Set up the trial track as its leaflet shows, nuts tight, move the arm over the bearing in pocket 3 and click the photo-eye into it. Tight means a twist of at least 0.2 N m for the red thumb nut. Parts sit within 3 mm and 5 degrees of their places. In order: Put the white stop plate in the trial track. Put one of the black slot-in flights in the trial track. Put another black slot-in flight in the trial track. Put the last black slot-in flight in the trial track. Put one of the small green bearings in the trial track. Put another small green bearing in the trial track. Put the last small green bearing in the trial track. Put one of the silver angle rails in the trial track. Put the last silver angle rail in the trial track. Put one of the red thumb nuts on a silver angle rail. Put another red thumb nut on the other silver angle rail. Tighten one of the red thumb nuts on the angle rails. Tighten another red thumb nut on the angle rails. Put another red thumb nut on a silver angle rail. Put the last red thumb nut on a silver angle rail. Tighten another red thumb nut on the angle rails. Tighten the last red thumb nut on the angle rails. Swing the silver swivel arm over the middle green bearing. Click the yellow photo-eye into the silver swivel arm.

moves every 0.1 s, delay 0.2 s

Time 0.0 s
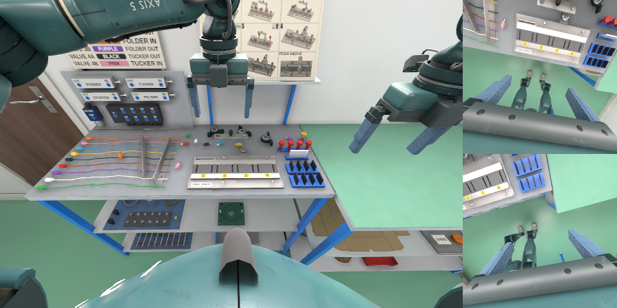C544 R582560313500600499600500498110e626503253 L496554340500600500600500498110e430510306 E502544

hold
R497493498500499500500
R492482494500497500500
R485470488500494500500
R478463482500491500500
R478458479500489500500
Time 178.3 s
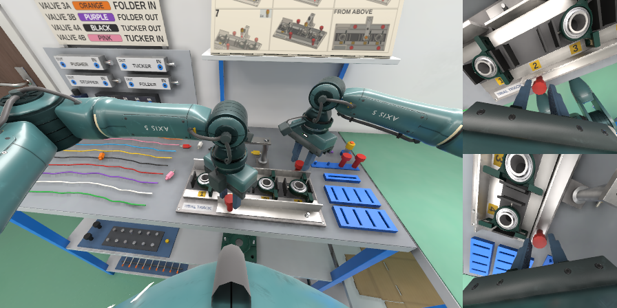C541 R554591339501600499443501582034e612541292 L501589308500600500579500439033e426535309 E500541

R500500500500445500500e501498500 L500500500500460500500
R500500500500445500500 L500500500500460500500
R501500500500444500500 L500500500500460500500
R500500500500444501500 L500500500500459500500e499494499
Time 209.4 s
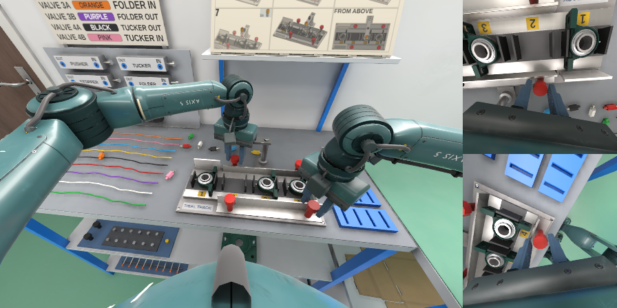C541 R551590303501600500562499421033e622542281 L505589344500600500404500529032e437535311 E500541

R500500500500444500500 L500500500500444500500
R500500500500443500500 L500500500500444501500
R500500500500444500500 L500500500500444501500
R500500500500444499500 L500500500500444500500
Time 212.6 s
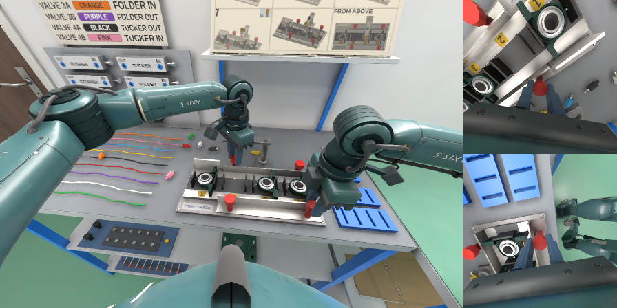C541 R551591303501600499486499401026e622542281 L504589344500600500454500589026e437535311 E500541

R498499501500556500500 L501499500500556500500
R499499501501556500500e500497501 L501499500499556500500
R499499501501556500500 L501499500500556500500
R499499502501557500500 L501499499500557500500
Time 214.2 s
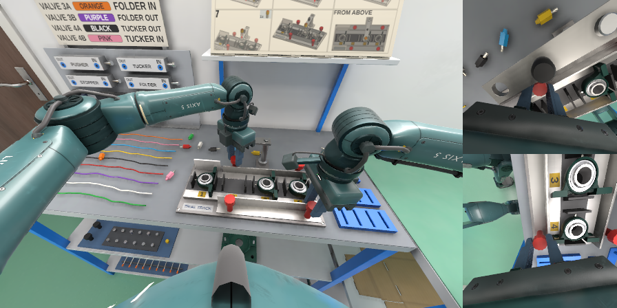C541 R551591303500600499493501600026e623541281 L505590344500600500564500423026e437538311 E500541

hold
L500498499
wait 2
R500499501500500500515 L500498499500500500515
R500499501500500500507 L500498499500500500505
R500499500 L500498500
hold
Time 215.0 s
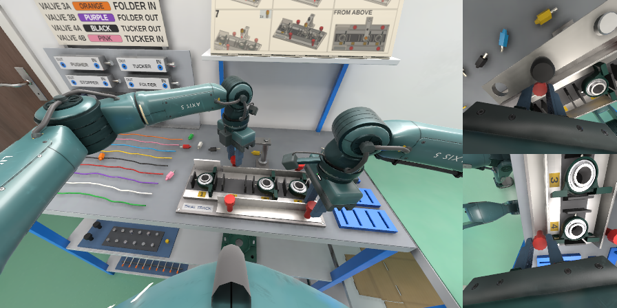C541 R551591303500600499493501600029e623541281 L505590344500600500563500423028e437538311 E500541

hold
hold
hold
hold
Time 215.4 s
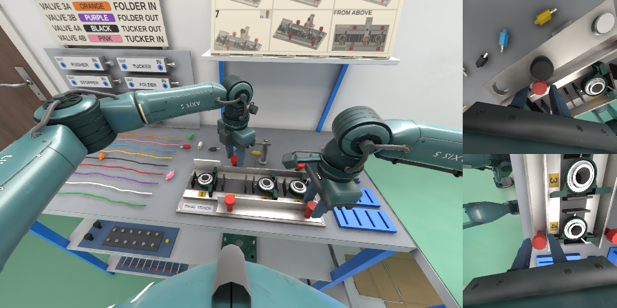C541 R551591303500600499493501600033e622541281 L505589344500600500563500423034e437538311 E500541

R500500500500488500500 L500500499500488500500
R500500500500467500500 L500500499500466500500
R500500500500450500500e500499501 L500500499500450500500
R500500500501444500500 L500500500499445500500
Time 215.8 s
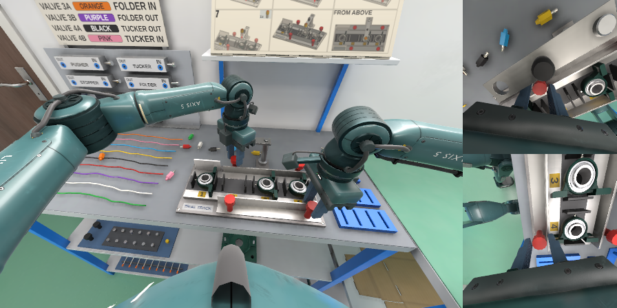C541 R551591303500600499488501599033e623541281 L505589344500600500568500426031e437538311 E500541

R500500500501444500500 L500500500499444500500
R500500500500444500500 L500500500500443500500
R500500500500444500500 L500500500500444500500
R500500500500444500500e500499501 L500500500500444500500
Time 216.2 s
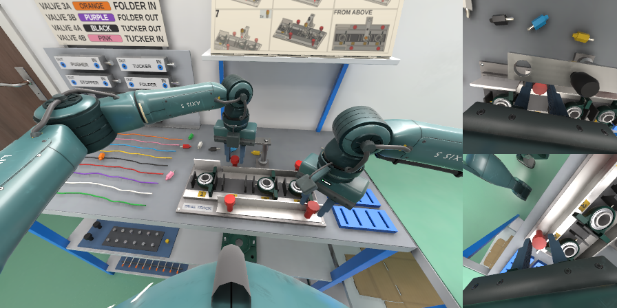C541 R551591303500600500423500564033e623541281 L505589344500600499600500493031e437537311 E500541

R500500500500444500500 L500500500500444500500
R500500500500444500500 L500500500500445501500
R500500500500444500500 L500500501500444500500
R500500500500444500500e501499500 L500500500500444500500
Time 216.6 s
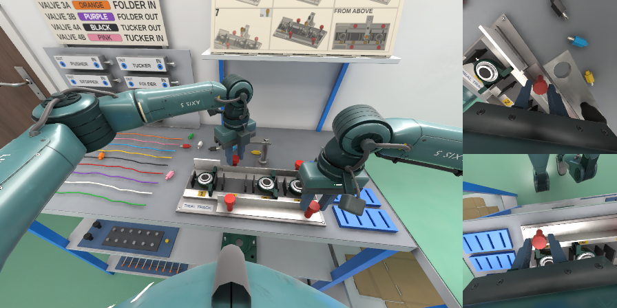C541 R551590303500600499401500488033e622541281 L505589344500600499574500568031e437537311 E500541

R500500500500444500500 L499500500500444500500
R500499500501444500500 L500500500500444500500
R500500499500444500500 L500500500500443500500
R501500500500444500500 L500500500500444500500e501494500
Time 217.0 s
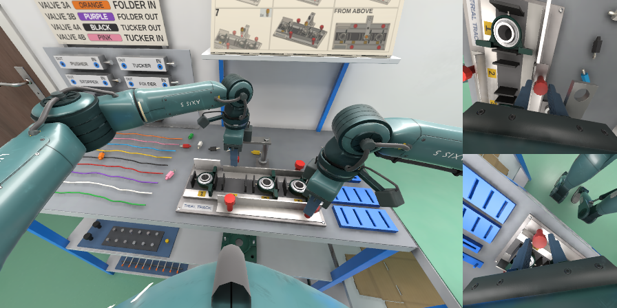C541 R551590303501600499439500421033e622541281 L505589344500600499503501600031e437536311 E500541

R500500500500444500500e500498500 L500500500500444500500
R500500500500444500500 L500499500500444500500
R500500500500444500500 L500500500500445500500
R500500500500444500500 L500500500500444500500
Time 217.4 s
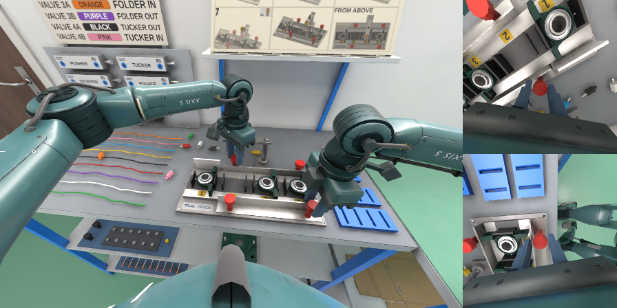C541 R551590303501600499516499401033e622542281 L505589344500600500429501571031e437535311 E500541

R500500500500445500500 L500500500500444500500
R500500500500444500500 L500500500500444500500
R500500500500444500500e500497500 L500500500499444500500
R500500500500444500500 L500500500499444501500
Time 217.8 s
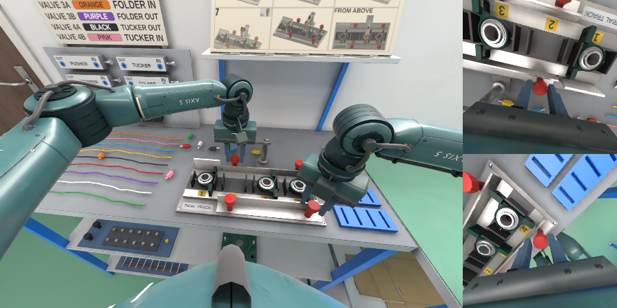C541 R551590303500600500582499443033e622542281 L505589344500600500400500498031e437534311 E500541

R500500500500444500500 L500500500500444501500
R500500500500444500500 L500500500500445500500
R500500500500444500500 L500500500500444500500
R500500500500444500500 L500500501500443500500
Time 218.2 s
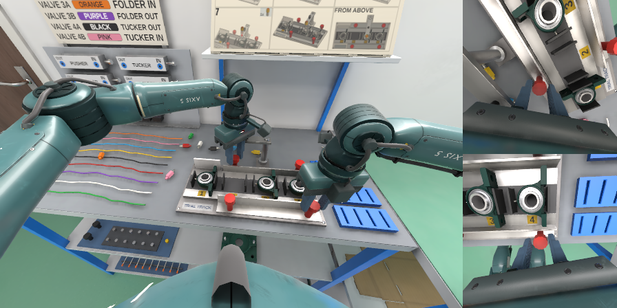C541 R551590303500600499598500520033e622542281 L505589344500600499432499426031e438533311 E500541

R500500500500456500500 L501500501500455500500
R500500500500477500500e500496500 L500500500500478500500
L500500500500494500500
hold
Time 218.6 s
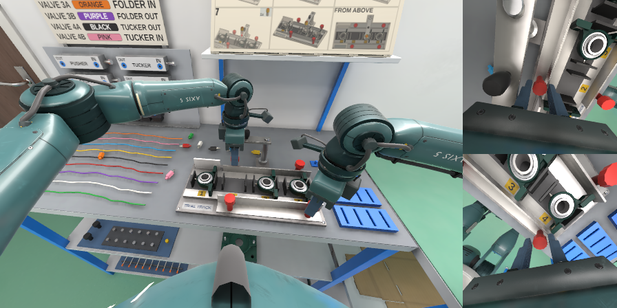C541 R551590303500600499558501582033e622543281 L505589344500600500501500400031e438532311 E500541

hold
R500500500500500500467 L500500500500501500469
R500500500
hold
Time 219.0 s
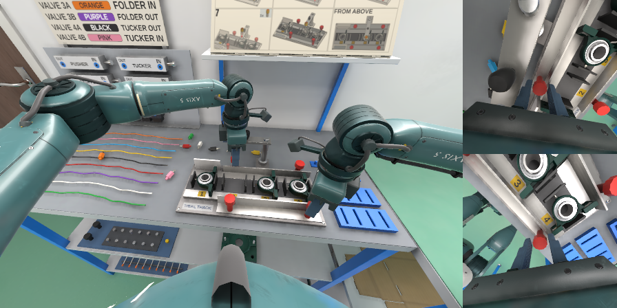C541 R551590303500600499553501585033e622543281 L505589344500600500507500400031e438532311 E500541

hold
R500500500500513500500 L500500500500512500500
R500500500500534500500 L500500500500533500500
R500500500500550500500 L500500500500550500500
